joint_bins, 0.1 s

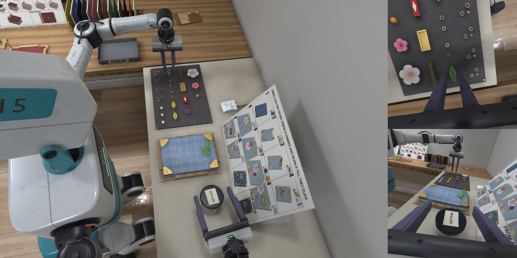R joints 81 76 -88 101 -20 61 -87, 438 -186 96, 7 95 -31, 100 -7 0, 105. L joints 105 66 -98 79 -85 97 -90, 486 464 37, 0 0 -100, -97 24 0, 29. Torso joints 206. Base. Camera 284 -343 898, 20 45 -87, 94 -35 3

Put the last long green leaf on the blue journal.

128 128 128 128 128 128 128 208 128 128 128 128 128 128 128 57 128 128 128 128
